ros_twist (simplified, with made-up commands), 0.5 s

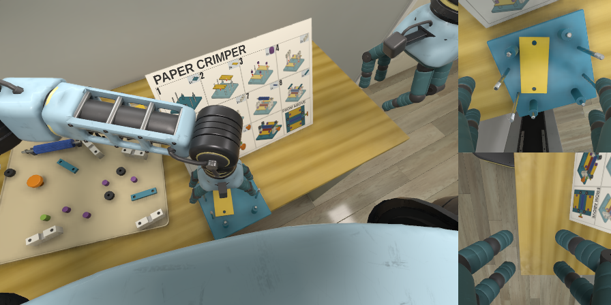R 323 -343 305, 0 0 -100, 97 24 0, 40, tips 19 -28 131, 19 28 131, -19 28 131, -19 -28 132. L 269 -33 120, 0 0 -100, -9 -100 0, 112, tips 19 67 131, 19 -66 132, -19 -66 132, -19 66 131. Base. Head -13 63. Camera 114 -16 602, 44 -10 -89, -22 -98 0

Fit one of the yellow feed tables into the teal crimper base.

right_twist: {linear: {x: 0.000, y: 0.000, z: 0.000}, angular: {x: 0.00, y: 0.00, z: 0.00}}
right_gripper: {position: 0.040}
right_thumb: {thumb_x: 0.000, thumb_y: 0.000, thumb_z: 0.000}
right_index: {index_x: 0.000, index_y: 0.000, index_z: 0.000}
right_middle: {middle_x: 0.000, middle_y: 0.000, middle_z: 0.000}
right_ring: {ring_x: 0.000, ring_y: 0.000, ring_z: 0.000}
left_twist: {linear: {x: 0.001, y: 0.001, z: -0.015}, angular: {x: 0.00, y: 0.00, z: 0.00}}
left_gripper: {position: 0.079}
left_thumb: {thumb_x: 0.000, thumb_y: -0.041, thumb_z: -0.002}
left_index: {index_x: 0.000, index_y: 0.038, index_z: -0.001}
left_middle: {middle_x: 0.000, middle_y: 0.038, middle_z: -0.001}
left_ring: {ring_x: 0.000, ring_y: -0.043, ring_z: -0.001}
cmd_vel: {linear: {x: 0.000, y: 0.000}, angular: {z: 0.000}}
head: {pan: 0.00, tilt: 0.00}
